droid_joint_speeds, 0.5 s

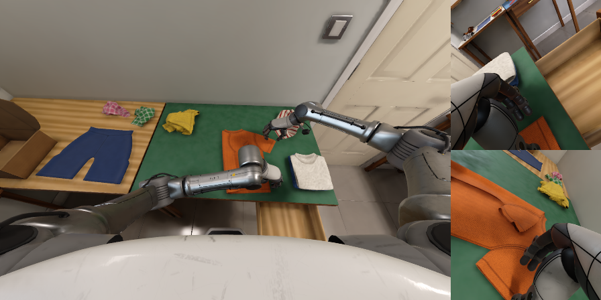R joints 48 56 -63 88 98 -47 -48, 638 -260 848, 0 0 -100, 25 97 0, 43, tips 14 21 134, 24 81 135, 7 80 135, -11 81 131. L joints 33 7 -69 109 35 -72 -2, 372 -185 847, 0 3 -100, 0 100 3, 43, tips 14 -21 134, 25 -80 136, 6 -81 135, -11 -81 131. Torso joints 811. Base. Head 0 56. Camera 126 -2 1497, 56 0 -83, 0 -100 0

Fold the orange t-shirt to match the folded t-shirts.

[-0.03, -0.03, 0.00, -0.06, 0.01, 0.01, -0.06, 0.68, 0.002, 0.014, 0.000, 0.000, -0.006, 0.000, 0.000, -0.010, 0.000, 0.000, -0.010, 0.000, -0.01, -0.02, -0.02, -0.07, -0.02, 0.05, -0.02, 0.69, 0.001, -0.011, -0.001, -0.001, 0.012, 0.001, 0.000, 0.012, 0.000, 0.000, 0.010, 0.000, 0.000, 0.000, 0.000, 0.000, 0.00, 0.00]
